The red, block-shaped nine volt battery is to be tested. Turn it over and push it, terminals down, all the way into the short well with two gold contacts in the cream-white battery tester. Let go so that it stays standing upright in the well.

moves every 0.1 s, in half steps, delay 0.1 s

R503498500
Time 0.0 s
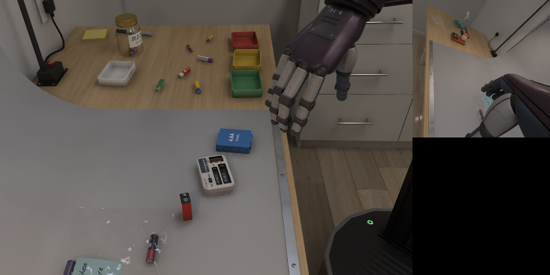C539 R531569346500600500425500434081t513490603i518589604m503590605r489590602l476588586e537516428

Rm500499500
Ri498500500m500484499r500491501l500498501
Ri496500500m500463488r500464495l502480506
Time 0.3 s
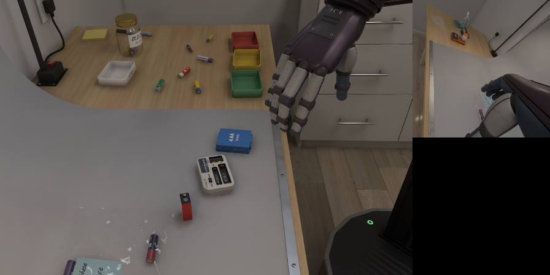C539 R531569346500600500425500434081t513490603i518589604m503589605r489590602l476588586e537516428

Ri496500500m501452468r502446473l505455497
Ri497500500m502463463r502456456l506448473
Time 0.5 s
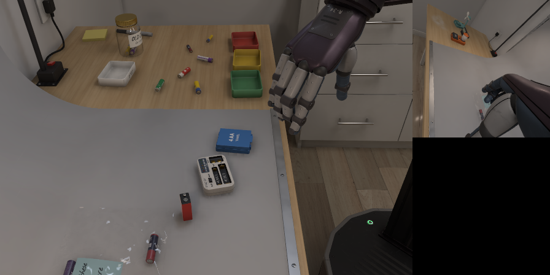C539 R531568346500600500425500434074t513490603i515589604m503563600r489567602l477576590e537516428

Rm502483472r502478462l504466460
hold
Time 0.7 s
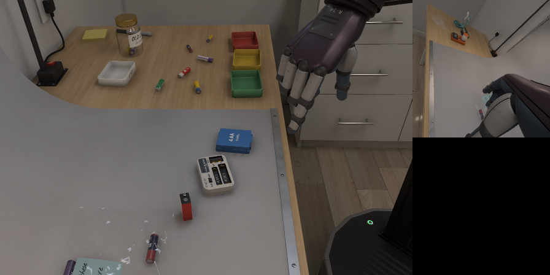C539 R531568346500600500425500434061t513490603i513589604m505538573r491534570l481536574e537516428

Rm500499494r500500495l500500487
Rt500501500i500499500m500500496r500501495l500501495
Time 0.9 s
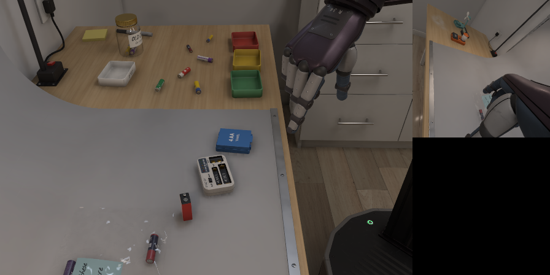C539 R531568346500600500425500434060t513489603i513589604m505536566r491533559l482533553e537516428

R496508501501502502500t500512501i500489501r500501496
R484520505502506503500t500509501i500491501
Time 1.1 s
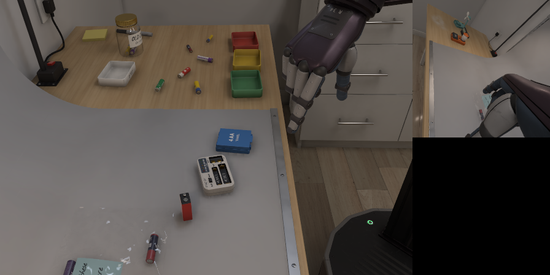C539 R531569346500600500425500434059t513490603i513588604m505536563r491534557l482533551e537516428

R462540513505514503500t500507501i500492501
R439560520509520505500t500503500
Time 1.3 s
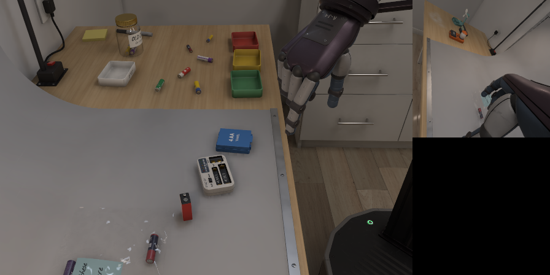C539 R529571347499600501423500436047t513499604i513579605m505537563r491534555l482533550e537517428

R420578528513526507500t500511501i500488501m500500499r500500499
R407592531516530508500t500504500i500498500m500500499r501500500
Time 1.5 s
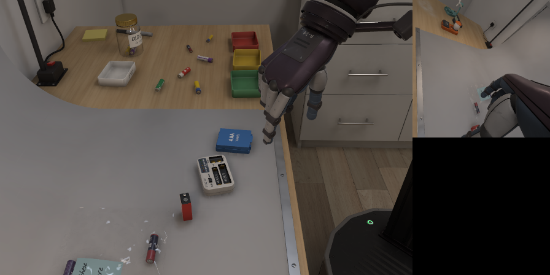C539 R522578349498600505419501442044t513500605i513578606m505537563r491534555l482533550e536520428

R401598533516534508500t500513500i500487500m500500499r500500499
R398600536516534510500t500497499i500504499m500500501r500500501
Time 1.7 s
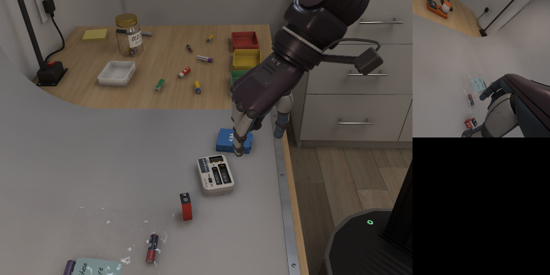C539 R512587352497599511413502451037t513505605i513573606m505537562r492534555l482533550e534524426

R404594533516532510500m500500501
R411586530515528509500
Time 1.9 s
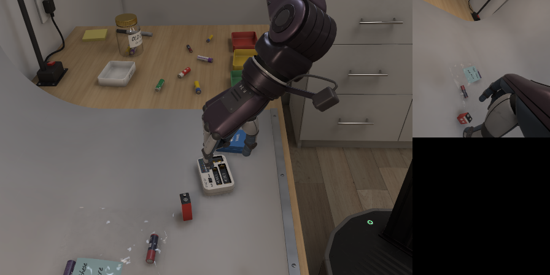C539 R501597356495598517408502462033t513508605i513571606m505537562r492534555l482533550e534530423

R432568524511522507500t500497500
R453548517508516507500
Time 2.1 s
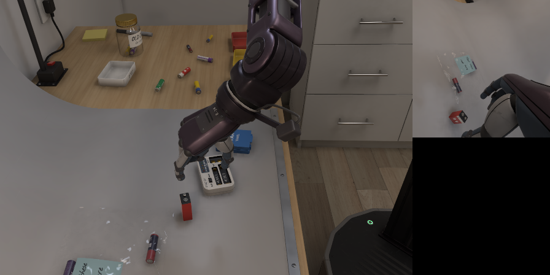C539 R493605359495597522404502471040t513503604i513575605m505537563r492534556l482533550e533535419

R473526511505510506500
R491508502502504503500
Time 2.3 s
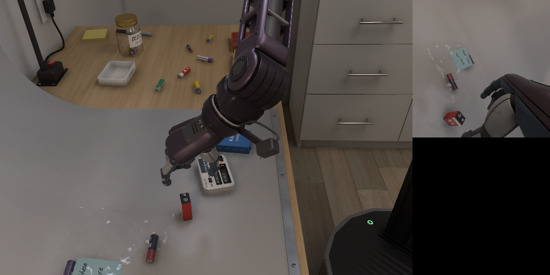C539 R488610361494597525403501476041t513503604i513576605m505537563r492534556l482533550e533540416

hold
hold
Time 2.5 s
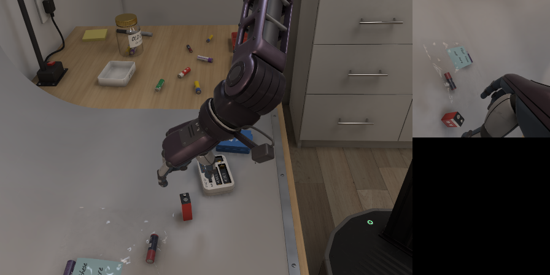C539 R487610361494597525403500477041t513503604i513576605m505537563r492534556l482533550e534541415

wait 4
R504498499
hold
hold
R503498500t500501500i500497500
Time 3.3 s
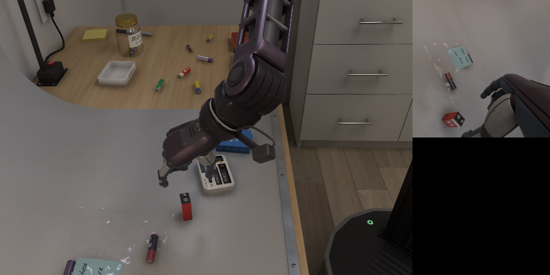C539 R488610361494597525403500477041t513503604i513576605m505537563r492534556l482533550e534541415

R501504502t500511500i500493500
R500512503
R501524504t500504500i500494500
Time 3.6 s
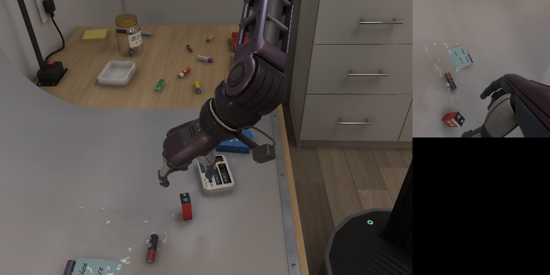C539 R488611361494597525403500476037t513505605i513573605m505537563r492534556l482533550e534541415

R499534506t500502500i500495500
R499544508500502500500t500502500i500496500
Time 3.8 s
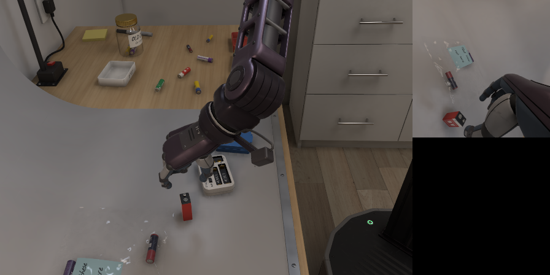C539 R487613361494597525403500477028t513512605i513569605m505537563r492534556l482533550e534542415

R497548510t501516498i501484498m500500498r500500498l500500499
R499546508t500504500i500495500m500500499r500500499l501500500
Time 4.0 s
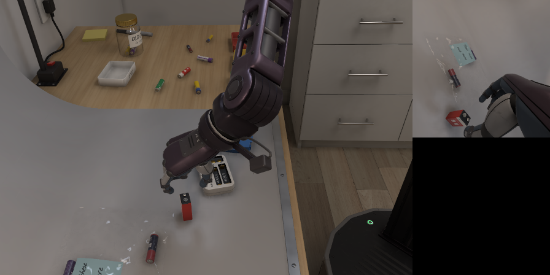C539 R487617362494597525403500477027t513511605i513566605m505537563r492534556l482533550e534545414

R500542510t500498500i500503500m499500500e500534503
R499534508i499508501m500500501r500500501
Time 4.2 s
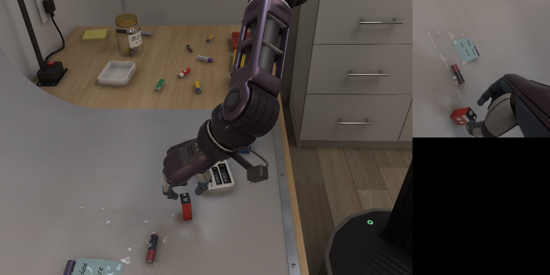C539 R487622363494597525403500477014t513520604i514557604m505537561r492534555l482533549e534548414

R501526507
R501518504
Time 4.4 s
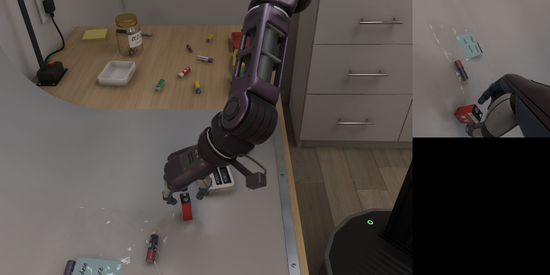C539 R486626364494597526403500478023t513515604i513564605m505537562r492534555l483533550e534551414

R502510503
hold
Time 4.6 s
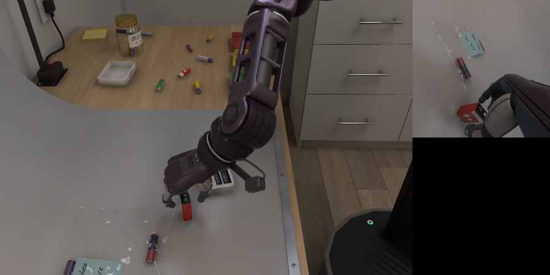C539 R486628364494597525403500477025t513513604i513565605m505537562r492534556l483533550e534552414

R503500500
hold
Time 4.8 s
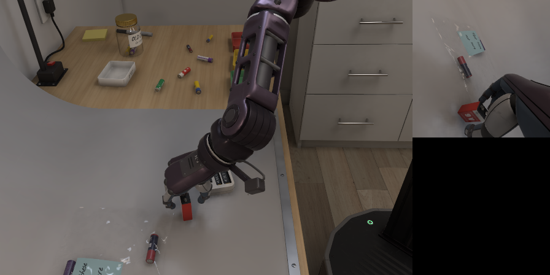C539 R486629364494597525403500477025t513513604i513565605m505537562r492534556l483533550e534553414

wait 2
Rt500506500i500495500
hold
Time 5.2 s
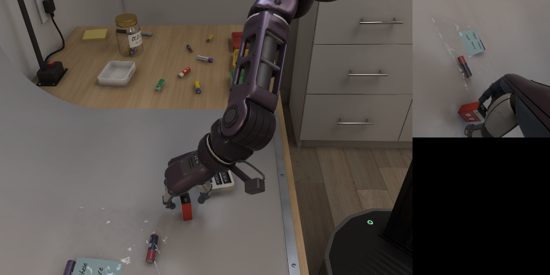C539 R486629364494597525403500477025t513513604i513565605m505537562r492534556l483533550e534553414

Ri500495500
Rt500504500i500495500
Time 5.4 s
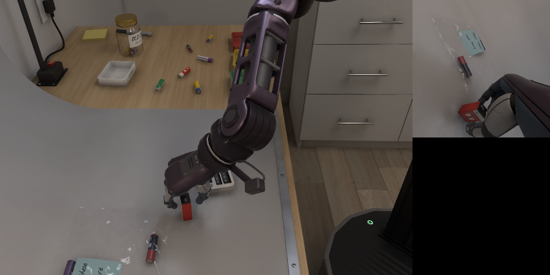C539 R486629364494597525403500477019t513517604i513561605m505537562r492534556l483533550e534553414

Rt500504500i500495500
Rt500504500i500495500
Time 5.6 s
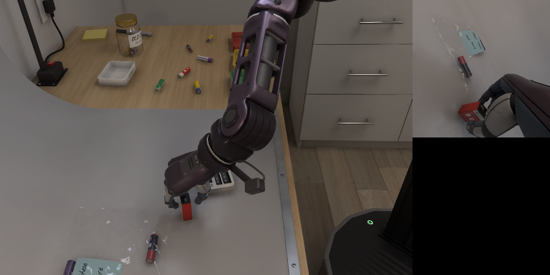C539 R486629364494597525403500477016t513519604i513559605m505537562r492534556l483533550e534553414

Rt500504500i500495500
Rt500504500i500495500
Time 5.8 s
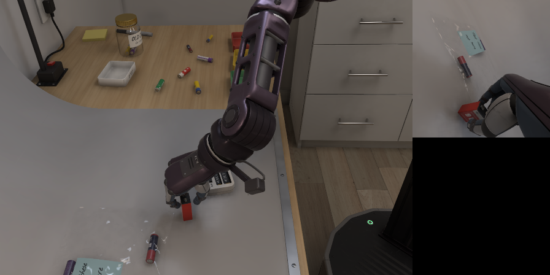C539 R486629364494597525403500477012t513522605i513556605m505537562r492534556l483533550e534553414

Rt499504500i500495500
Rt500504500i501495500
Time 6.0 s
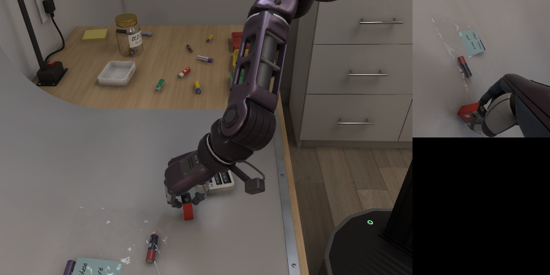C539 R486629364494597525403500477008t513524605i513553606m505537562r492534556l483533550e534553414

Ri500499500
Rt501505499i501495499r500500499
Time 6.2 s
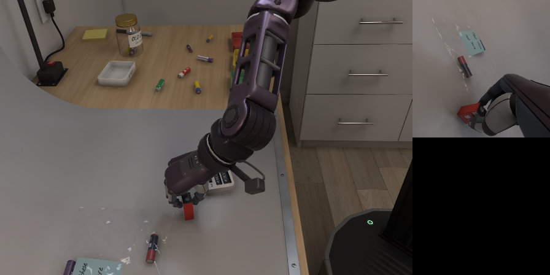C539 R486629364494597525403500477007t512524605i513552606m505537562r492534556l483533550e534553414

Rt501508497i501492497m500500497r500500497l500500498
Rt501507498
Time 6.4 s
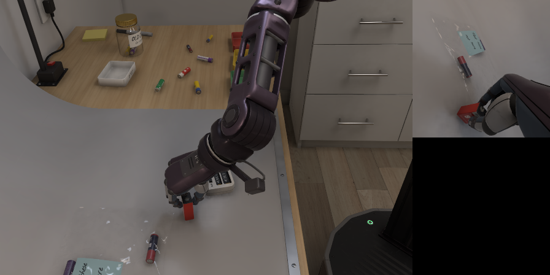C539 R486629364494597525403500477006t513525605i513551606m505537562r492534555l483533550e534553414

Rt500509498i501490497l500500498
Rt501509498i501491498m500500497r500500498l500500498
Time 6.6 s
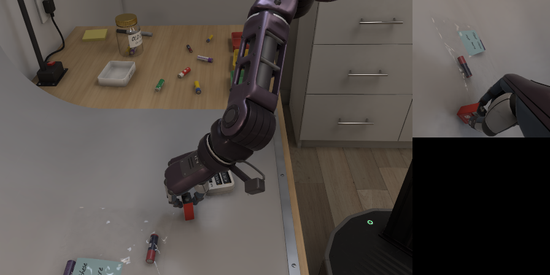C539 R486629364494597525403500477006t513525604i513550605m505537560r492534553l482533548e534553414

Ri501492498r500500498
Rm500500497r500500498l500500498
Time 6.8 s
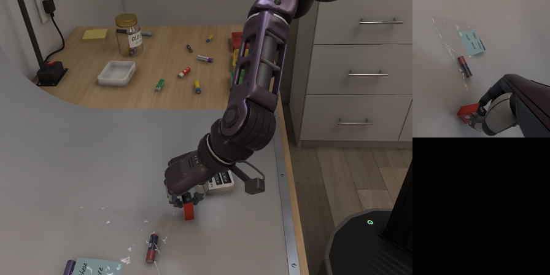C539 R486629364494597525403500477006t513525605i513550606m505537558r492534552l482533547e534553414

hold
Rm500500497r500501498l500501498
R503496500500492500500
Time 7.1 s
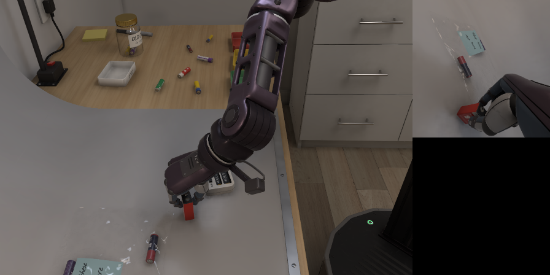C539 R486629364494597525403500477006t513525605i513550606m506537556r492533551l482533546e534553414

R503494500498480501500
R503494500498464501500
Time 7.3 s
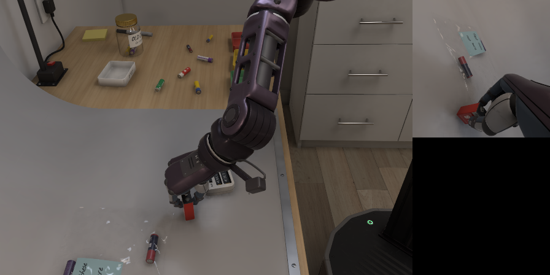C539 R486629364493597525403500474006t513525605i513550606m506537555r492534549l482534544e534552415

R504494502500450500500r500501499
R504496502500440500500
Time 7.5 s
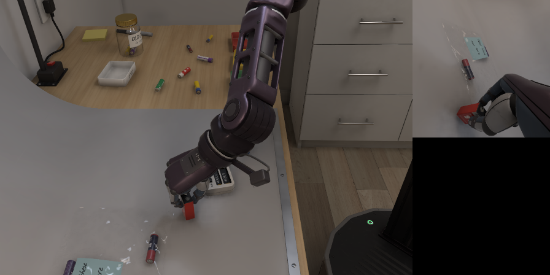C539 R486628364490597524408500461006t513525605i513550606m506537555r492534549l482534544e533551418

R504498502500436500500e491500553
R506500501500436500500
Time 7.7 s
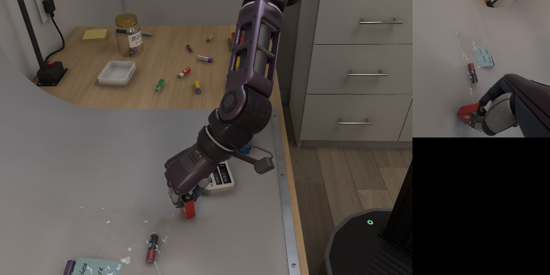C539 R486628364485597521418500443006t513525605i513550606m506537554r492535549l482534544e532550422

R504500502500442500500
R504500502498456501500
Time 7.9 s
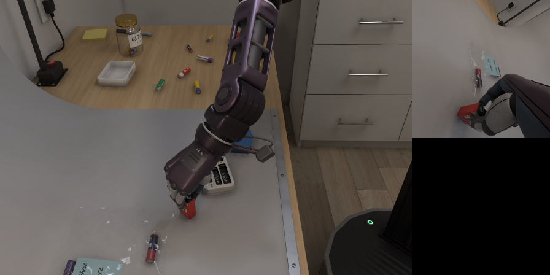C539 R486628364481597518432500426006t513525605i513550606m506537554r492535549l482534544e531550427

R503502500498470501500
R503502500500484500500
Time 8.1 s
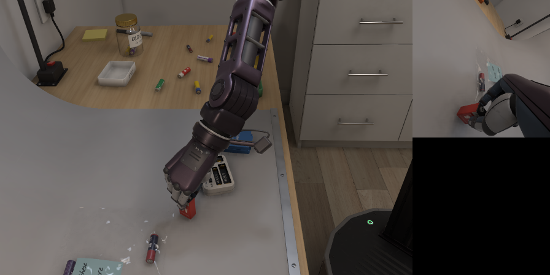C539 R486629365478597514443499417006t513525605i513550606m506537554r492535549l482534544e531550430

hold
hold
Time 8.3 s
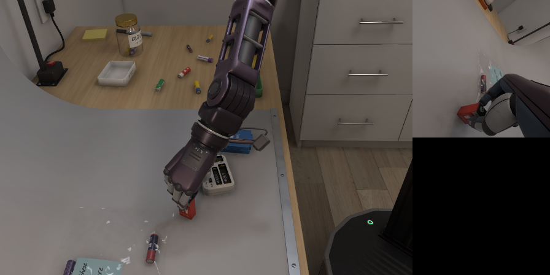C539 R486629364478597513447500415006t513525605i513550606m506537554r492535549l482534544e531550430

R503498500500500500500
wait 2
Rt501504499i501496499
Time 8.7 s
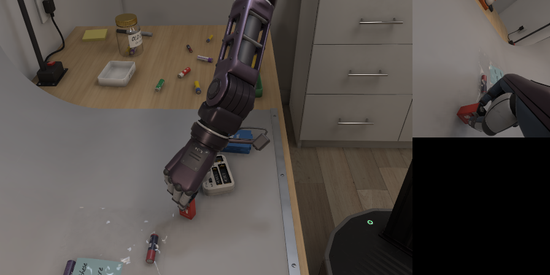C539 R486629365478597513448500415006t513525605i513550606m506537554r492535549l482534544e531550430

R503498500499500498500t500501500i500499500
Rt500498500i500502500
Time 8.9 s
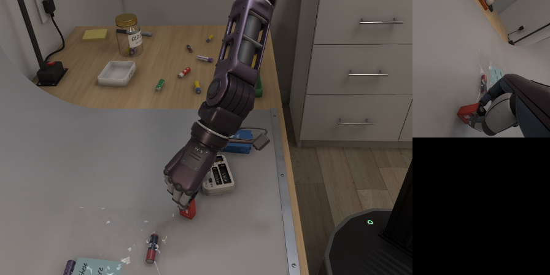C539 R486629365478597513448500415006t513525605i513551606m506537554r492535549l482534544e531550430

R503498500499502498500t500496500i499504500
R502500499498510497500t500490499i500512499m500500502r500500502l500500501
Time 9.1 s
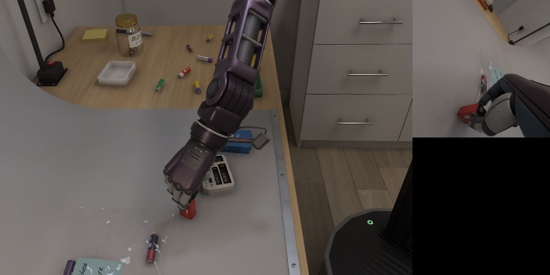C539 R486629365479597513448500415008t513524605i513552606m506537554r492535549l482534544e531550430

R500500500497520493500t500483499i500519499m500498503r500499504l500498502
R500498500490536488500t500487500i500515500m500500506l501498503
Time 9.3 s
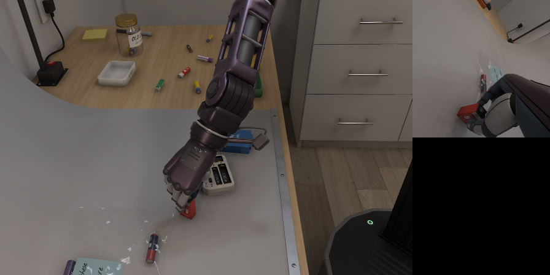C539 R486629365481597513444500417016t513519604i513558606m506537555r492535550l482534545e531550430

R500498503482552481500t500493500m500500505r499500503l501498503
R498498504474568477500i500502500m500501504r500500502l500500501
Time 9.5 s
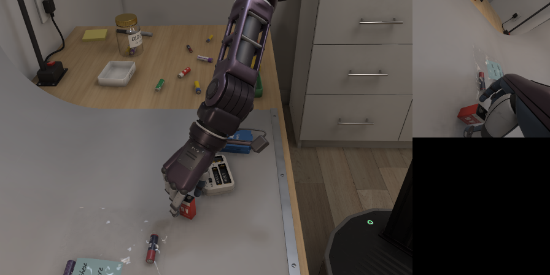C539 R486629364487599511433500426031t513509604i513569606m506536559r492534552l482532547e531550430

R498498504467580478500r500500502l500500501
R499498506461588483500l500500501
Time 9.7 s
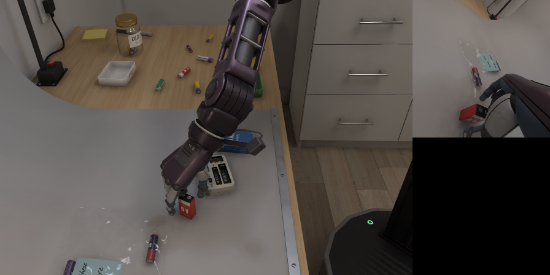C539 R486629365498600504417500444032t513509604i513570606m506536561r492534553l482532548e531552430

R501500507456592487500m500500501
R503504507454592493500r500500501l500500501
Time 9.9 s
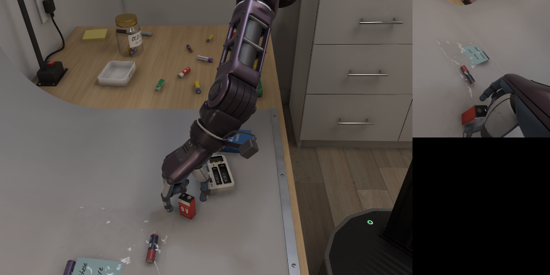C539 R486629365502599490404499472032t513509604i513570605m506537562r492534554l482532548e531554432

R507508505456588499500l500500501
R507510505459582507500
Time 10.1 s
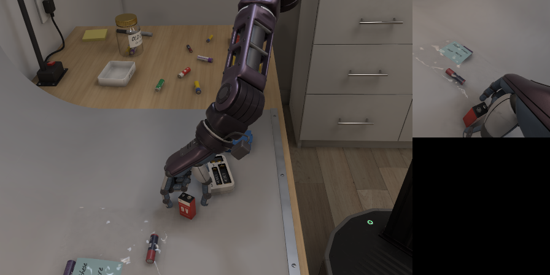C539 R486630365499597474400500503032t513509604i513570605m506536562r492534555l482532549e531557433

R508512504465572510500
R508516501473556511500l500501501
